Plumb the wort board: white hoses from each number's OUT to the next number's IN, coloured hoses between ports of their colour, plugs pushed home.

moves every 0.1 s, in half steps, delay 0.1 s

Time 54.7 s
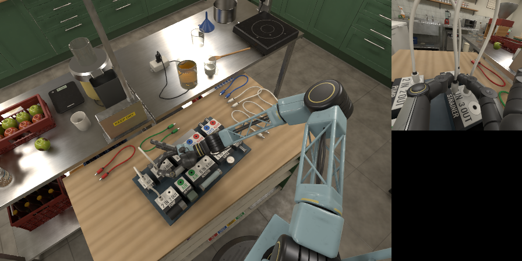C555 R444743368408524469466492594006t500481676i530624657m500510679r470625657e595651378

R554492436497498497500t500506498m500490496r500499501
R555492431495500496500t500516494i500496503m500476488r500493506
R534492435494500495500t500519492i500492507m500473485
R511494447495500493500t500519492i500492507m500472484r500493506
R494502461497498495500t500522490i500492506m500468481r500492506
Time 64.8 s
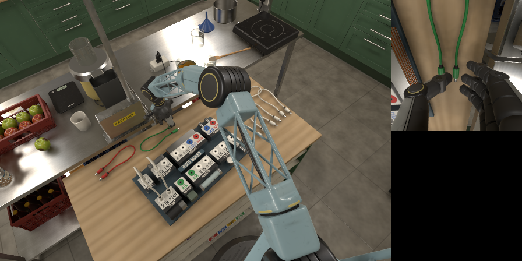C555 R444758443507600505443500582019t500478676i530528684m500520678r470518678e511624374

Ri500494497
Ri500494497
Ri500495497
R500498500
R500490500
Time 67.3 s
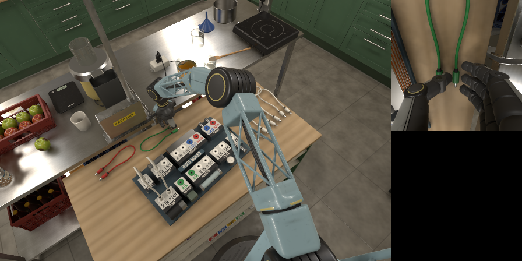C555 R445764443500600501442500582019t500478676i530519678m500520678r470518678e516630378

R500510500
R500512497
R498512499
R500512500
hold
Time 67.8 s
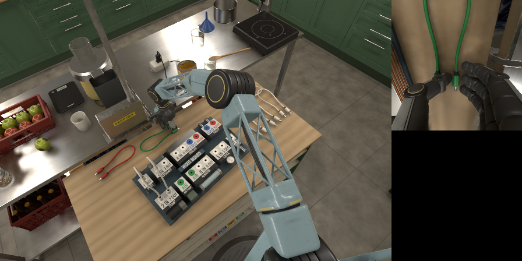C555 R445767443500600500442500582019t500478676i530518678m500520678r470518678e516631378

hold
R501506498r500501500
R501504498i500501500
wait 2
Rt500503501m500496500
Rt500504501m500492500
Rt500505501m500494500
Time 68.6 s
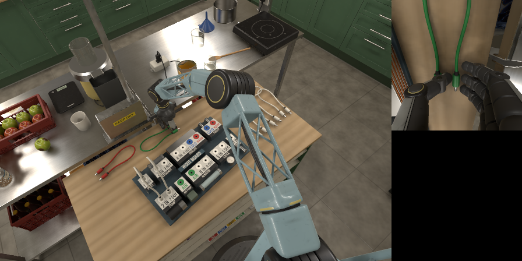C555 R445766443500600500442500582015t500479676i530519678m500517678r470519678e516631378

Rt500505501m500498500
Rt500505500m500499499
Rt500505498m500500498
Rt500504497
Rt500503495m500499497
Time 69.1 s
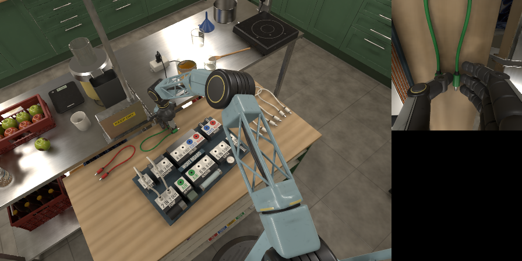C555 R445766443500600500442500582013t500481676i530519678m500518678r470519678e516631378

Rt500501495m500497498
Rt500499496i500499500m500495499r500499500
Rt500497499i500500501m500493500r500500501
Rt500495502m500493501
Rt500496505i500501501m500493501r500501501
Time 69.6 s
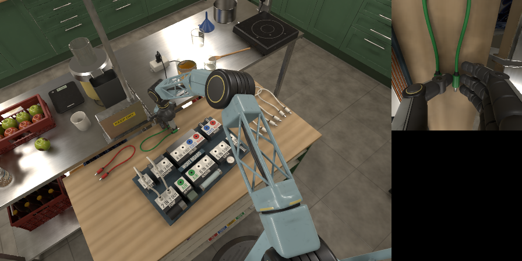C555 R445767443499600501442499582013t500479673i530518678m500516677r470518678e516631378

Rt500498501i500535507m500496498r500536507
Rt500513495i500602483m500479489r500602483
Rt500527487i500593487m500465477r500593487
Rt500530485i500561485m500458471r500561485
R491502514t500528486i500521490m500459472r500522490
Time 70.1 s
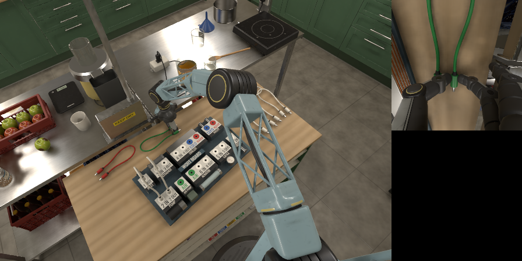C555 R446767440499600501442499582009t500478674i530583682m500511676r470582682e516630378

R487490510t500529486i500516493m500458472r500516492
R486476498i500515494r500515493
R479468469i500513494r500514494
R473464436e497448482
R468470408499496502500i500509496r500508497
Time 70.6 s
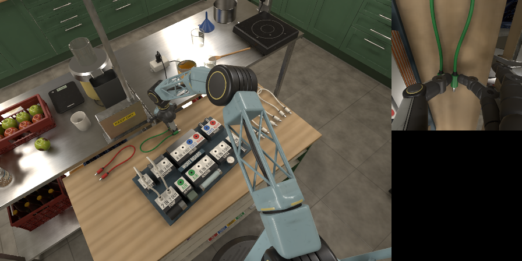C555 R446763436501600500446500584009t500479674i530592677m500510676r470593677e516624376

R462472395
R482480422500494500500
R494488448
R498492472
hold
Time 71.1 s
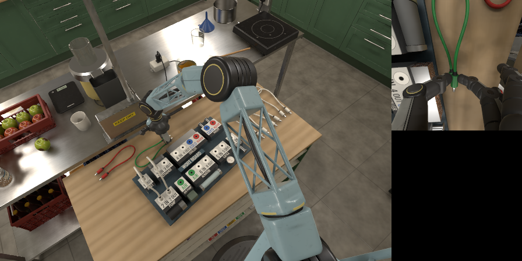C555 R440758418500600500442500581009t500479674i530595676m500510676r470595676e513612370

R500500497
hold
hold
hold
R500488500
R500476500
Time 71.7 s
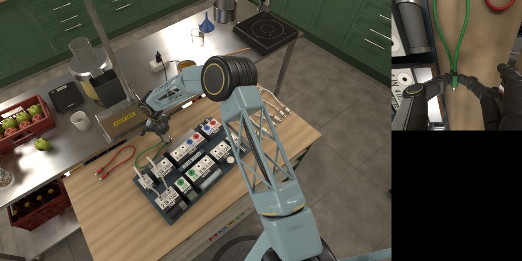C555 R440758417500600500442500581009t500479674i530595676m500510676r470595676e514612370

R503460500499504502500
R511450499497510503500
R526436503495522506500e546456492
R540424505494532510500e566446490
R549412510491540516500e588440488
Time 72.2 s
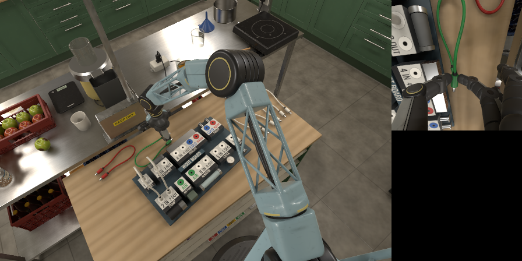C555 R443746418497600498451500587009t500479674i530595676m500510676r470595676e522602368

R549404513489542522500e599440484
R544398519487538531500e600440477
R537398528488528539500e596444473
R520402538487514547500e592468483
R507412542484502550500e593502505
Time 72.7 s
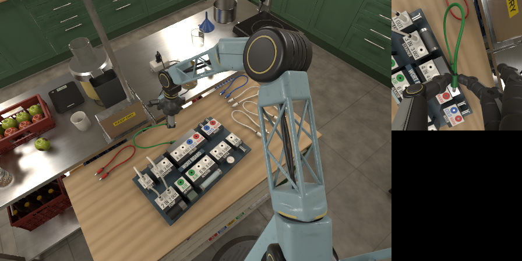C555 R453721422471595495479499598009t500478674i530595676m500510676r470595676e546588362

R495424546484490550500e598542530
R491434545486480548500
R493444539486474548500
R497452534486472545500
R508458525482470543500
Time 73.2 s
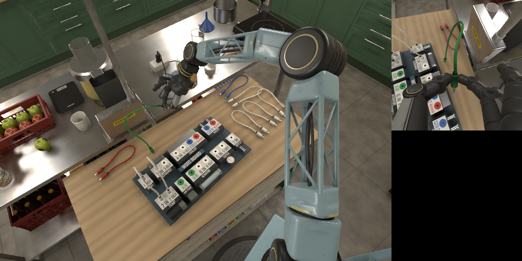C555 R451704431440578480469500595009t500478674i530595676m500510676r470595676e563599369

R522464511481466539500
R550476490481466531500
R578486469484468526500
R598494449489474517500
R605504437492478509500e579508480
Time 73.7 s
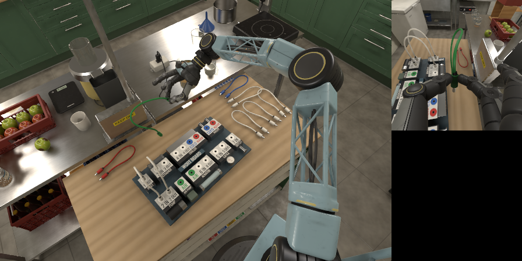C555 R463695430430552451442500582009t500479674i530595676m500510676r470595676e579621376

R603512427496484505500e588494470
R601518420497488503500
R598520415
R591524410497496500500
R580528405496498502500
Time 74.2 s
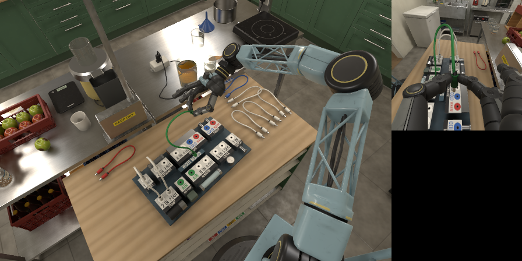C555 R486698412433549444435499576009t500479674i530595676m500510676r470595676e598617368

R564532402493500505500e580494452
R538532404491504508500e573510460
R509532408488506514500
R474532413485510518500
R444534417479512525500
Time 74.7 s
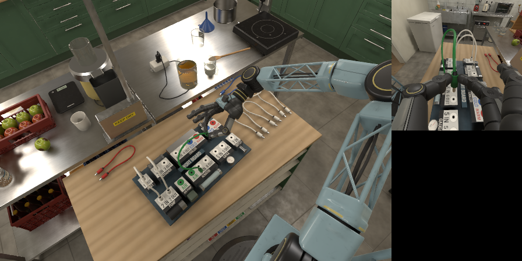C555 R498706386428540444438499579009t500479674i530595676m500510676r470595676e619619356

R420532425478514529500
R406532434479516532500e515604526
R410526448482516527500e501598527
R423524461486512522500e499596523
R437518473489510519500
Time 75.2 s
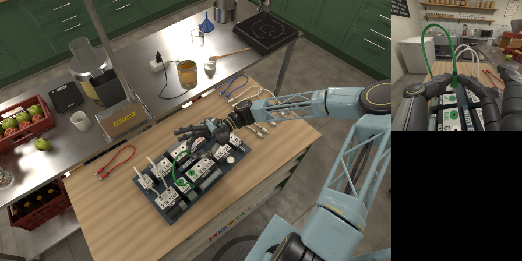C555 R477713370415513449448500586009t500479674i530595676m500510676r470595676e623644361

R449518480490508515500
R460522485494506510500
R472524490496504507500
R485516496
R496506499499502502500
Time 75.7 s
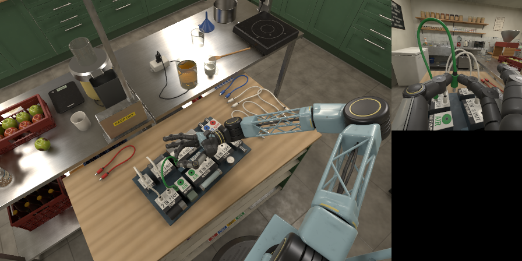C555 R466718366412500453453500588009t500479674i530595676m500510676r470595676e621660364

R500500500
hold
hold
hold
hold
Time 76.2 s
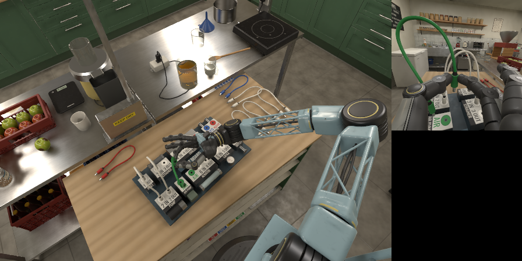C555 R466719366412500453453500588009t500479674i530595676m500510676r470595676e622660364

hold
hold
hold
hold
hold
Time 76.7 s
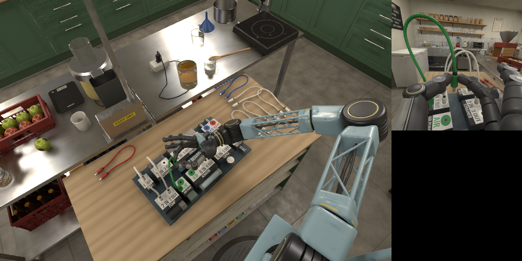C555 R466719366412500453453500588009t500479674i530595676m500510676r470595676e622660364

hold
hold
hold
hold
hold
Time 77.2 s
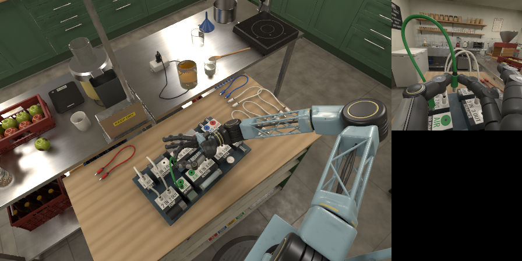C555 R466719366412500453453500588009t500479674i530595676m500510676r470595676e622660364

hold
hold
hold
hold
hold
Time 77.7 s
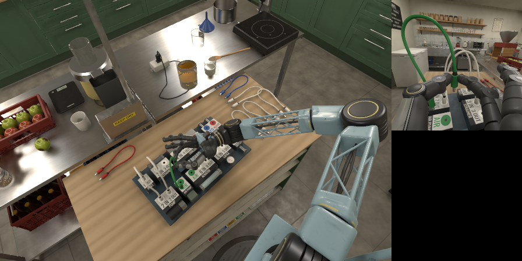C555 R466719366412500453453500588009t500479674i530595676m500510676r470595676e622660364

hold
hold
hold
hold
R508516506
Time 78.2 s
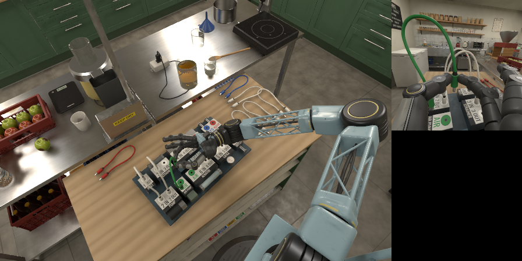C555 R466719366412500453453500588009t500479674i530595676m500510676r470595676e622660364

R518534513
R518552513
R510562506502502501500
R500566497504502498500
R496566486507500495500
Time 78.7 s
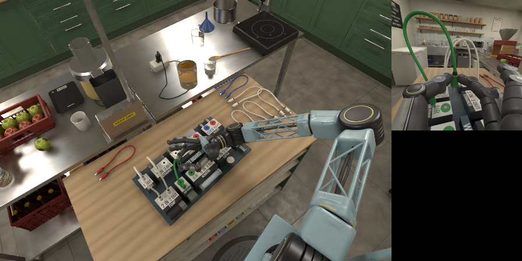C555 R469730368411500454454499589009t500479674i530595676m500510676r470595676e622666364

R491560474512500492500
R487554463516500490500
R488542461516502487500
R490532465516502487500
R494518479
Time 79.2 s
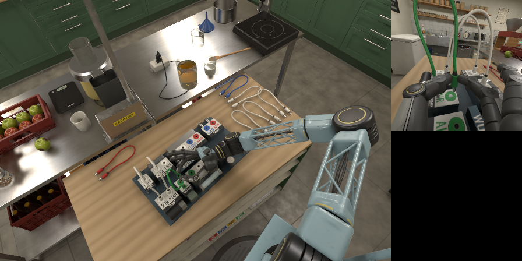C555 R466745359412513455454492588009t500479674i530595676m500510676r470595676e620669365

hold
R500502500501500498500
hold
hold
hold
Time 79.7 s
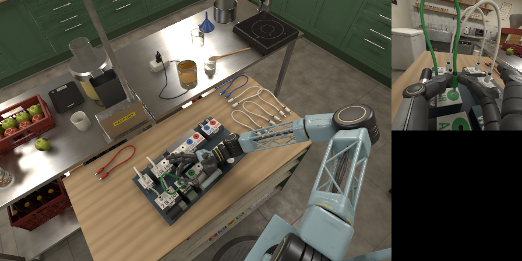C555 R466746358412516456454491588009t500479674i530595676m500510676r470595676e619668366

hold
hold
hold
R498506499
R498514499
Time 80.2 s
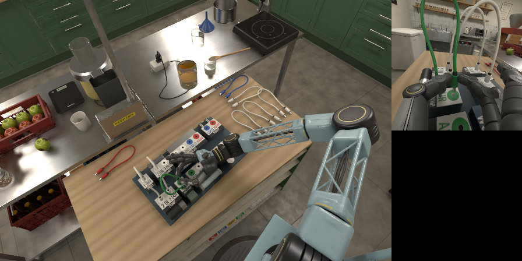C555 R466746358412516456454491588009t500479674i530595676m500510676r470595676e619669366

R497518500
R497516500
R498512499
R498510499
R500510500
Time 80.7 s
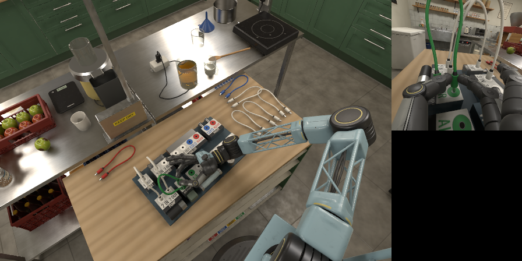C555 R465750358412516456454491588009t500479674i530595676m500510676r470595676e618672366

R502508501
R503508505
R506508508
R506508508503500497500
R505508507508500494500
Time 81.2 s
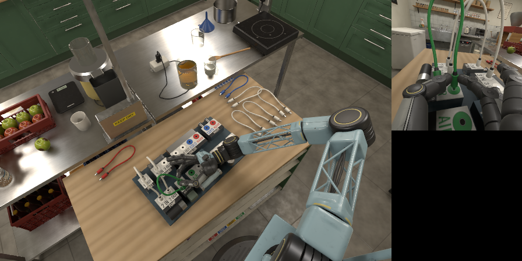C555 R466751359412516455454491588008t500478674i530595676m500510676r470595676e618672366

R502508504513502490500
R502510504515502489500
R502518504
R502528504
R502534504
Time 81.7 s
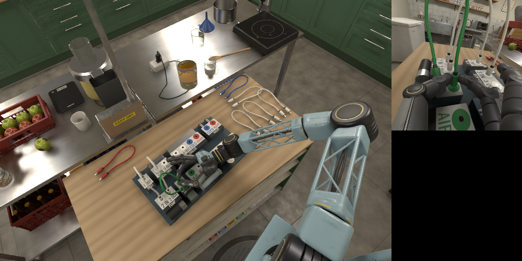C555 R466752359413523457454488588008t500479674i530595676m500511676r470595676e617667367

R500540503
R493528496t500522490m500463476
R493524496t500519492m500465478r500499500
R493516496t500514495i500502499m500469482r500501499
R491508495t500511496i500504498m500474485r500503498
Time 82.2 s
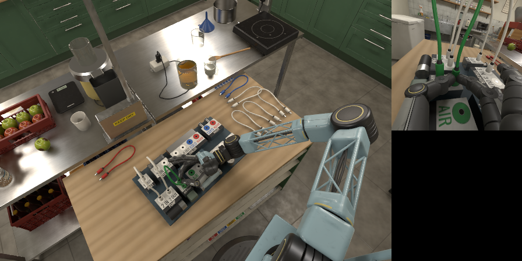C555 R467754360413524458453485587000t500485671i530595676m500508675r470596676e618669366

R493506496497502495500t500507498i500506497m500479489r500506497
Rt500504499i500507496m500484492r500508496
Rt500501501i500508496m500489496r500510495
Rt500497502i500509495m500495498r500511494
Rt500495503i500509495m500499500r500512493
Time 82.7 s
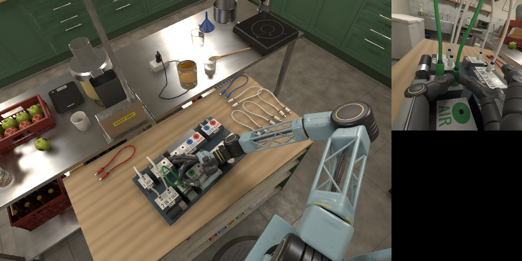C555 R468754360413525458453486587001t500483672i530606671m500508676r470603672e618667367

Ri500509495r500512493
Rt500496502i500507495r500510494
Ri500505496r500508495
Ri500505496r500505496
R491506495
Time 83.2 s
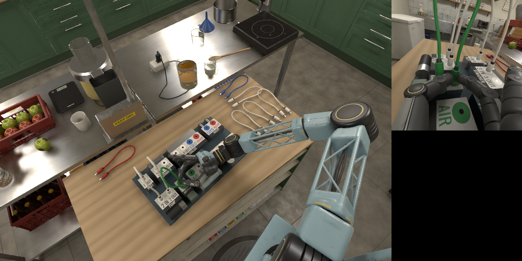C555 R467755360413525458453486587004t500481673i530613667m500509676r470614666e617667367

hold
R491506495t500499500i500501499m500499500r500502498
R491508495t500500501i500496503m500500501r500499501
Rt500499500i500495504m500501500
R491506495r500498501
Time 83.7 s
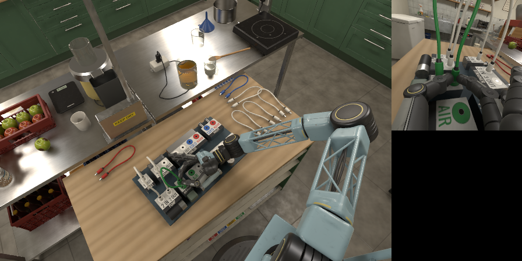C555 R467755360413525458453486587005t500481673i530616665m500509676r470614666e617667367

R491502495t500498500m500502500r500500501
R488494493494500498500
R486484491493500496500t500496501m500504501r500499501
R485476487491500498500t500496501r500499501
R486472488493500499500t500497501m500502500
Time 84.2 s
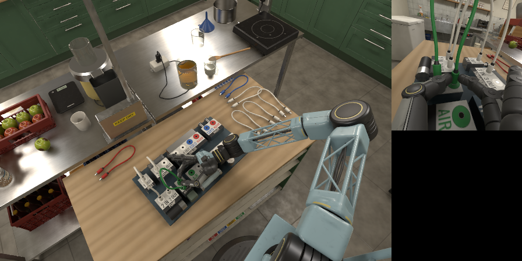C555 R466752359413525457453489588014t500477674i530614666m500514676r470613666e616665368

R491474492494500498500
R494478495494500498500
Rm500498500r500501499
Rt500501500
R500500500r500500499
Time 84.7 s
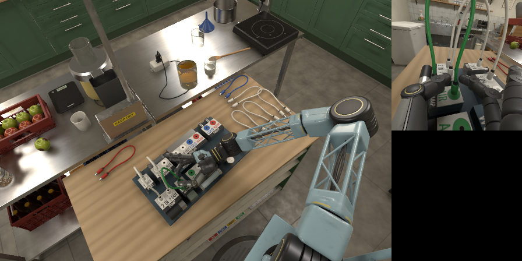C555 R464748357414524456453493588015t500476674i530614666m500514676r470613667e615662368

Rr500501499
hold
Rr500501499
hold
Rt500497502i500510491m500503502r500516487
